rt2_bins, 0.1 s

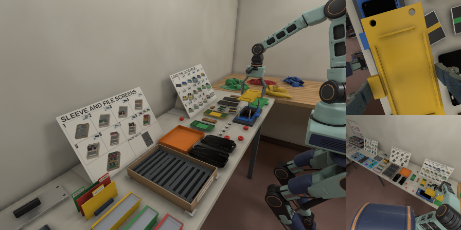R 425 -103 940, 1 -1 -100, 100 0 1, 111. Base. Camera 159 1088 1360, 55 -71 -44, -80 -59 -5

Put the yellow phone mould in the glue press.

0 129 134 128 128 128 129 67 128 128 128
